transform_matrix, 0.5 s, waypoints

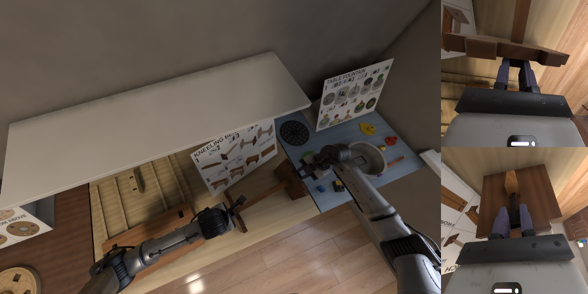R 390 -374 155, -14 33 -93, -92 -38 0, 21. L 249 -37 156, 14 -33 -93, -92 -39 0, 21. Base. Head -5 66. Camera 219 -5 890, 41 -4 -91, -9 -100 0
right matrix: 0.357 -0.924 -0.137 0.390 -0.861 -0.383 0.334 -0.374 -0.361 -0.001 -0.932 0.155; gripper: 0.021
left matrix: 0.360 -0.922 0.138 0.249 -0.861 -0.386 -0.332 -0.037 0.359 0.000 -0.933 0.156; gripper: 0.021
base: 0.000 0.000 0.000
head: -0.086 1.151

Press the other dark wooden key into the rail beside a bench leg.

right matrix: 0.356 -0.924 -0.137 0.389 -0.865 -0.382 0.326 -0.374 -0.354 0.002 -0.935 0.152; gripper: 0.000
left matrix: 0.360 -0.922 0.139 0.249 -0.861 -0.386 -0.332 -0.037 0.360 0.000 -0.933 0.147; gripper: 0.000
